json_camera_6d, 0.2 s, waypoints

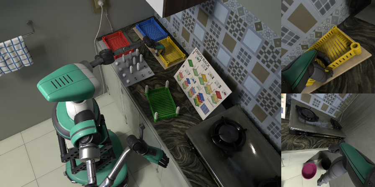R 77 335 1325, 2 54 84, 98 16 -12, 96, tips 15 -12 123, 21 106 124, 4 106 125, -13 107 122, -28 104 102. L 152 -314 2052, 1 54 84, -88 41 -25, 17, tips 15 -32 123, 24 -65 125, 6 -64 124, -10 -41 65, -21 -39 59. Base. Camera 2438, -1 -54 -84
{"right": {"position": [0.077, 0.335, 1.325], "rotation": [0.202, -0.828, 0.522, 0.979, 0.162, -0.121], "gripper": 0.096, "thumb": [0.015, -0.012, 0.123], "index": [0.021, 0.106, 0.124], "middle": [0.004, 0.106, 0.125], "ring": [-0.013, 0.107, 0.122], "little": [-0.028, 0.104, 0.102]}, "left": {"position": [0.152, -0.314, 2.052], "rotation": [0.475, 0.739, -0.478, -0.880, 0.406, -0.246], "gripper": 0.017, "thumb": [0.015, -0.032, 0.123], "index": [0.024, -0.065, 0.125], "middle": [0.006, -0.064, 0.124], "ring": [-0.010, -0.041, 0.065], "little": [-0.021, -0.039, 0.059]}, "base": [0.000, 0.000, 0.000]}

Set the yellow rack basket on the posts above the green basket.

{"right": {"position": [0.077, 0.335, 1.325], "rotation": [0.202, -0.829, 0.522, 0.979, 0.162, -0.121], "gripper": 0.096, "thumb": [0.015, -0.012, 0.123], "index": [0.021, 0.106, 0.124], "middle": [0.004, 0.106, 0.125], "ring": [-0.013, 0.107, 0.122], "little": [-0.028, 0.104, 0.102]}, "left": {"position": [0.153, -0.313, 2.052], "rotation": [0.475, 0.739, -0.478, -0.880, 0.408, -0.245], "gripper": 0.007, "thumb": [0.016, -0.042, 0.120], "index": [0.023, -0.059, 0.123], "middle": [0.006, -0.058, 0.122], "ring": [-0.010, -0.041, 0.063], "little": [-0.021, -0.039, 0.057]}, "base": [0.000, 0.000, 0.000]}
